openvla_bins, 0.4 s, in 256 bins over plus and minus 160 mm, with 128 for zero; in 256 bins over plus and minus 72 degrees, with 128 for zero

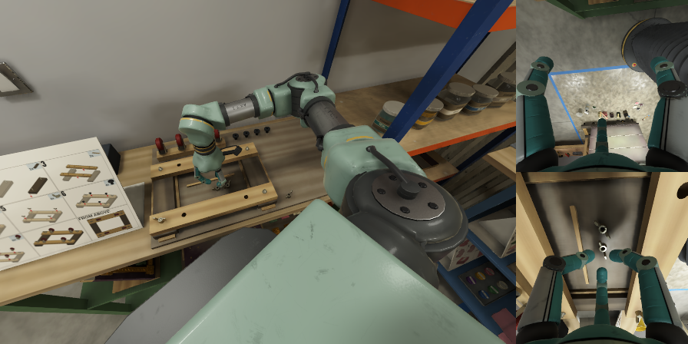R -148 25 648, -1 61 79, -24 77 -60, 26, tips 0 -21 146, 18 11 147, -18 10 147. L -510 276 185, 0 61 79, 74 -53 41, 142, tips 0 82 147, 71 -41 147, -71 -41 147. Base. Head -42 52. Camera 599, 0 -61 -79

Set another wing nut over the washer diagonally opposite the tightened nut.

128 144 149 128 137 139 46 128 128 128 128 128 128 128 128 128 128 128 128 128 128 128 255 128 128 128 128 128 128 128 128 128 128 128 128 128 128
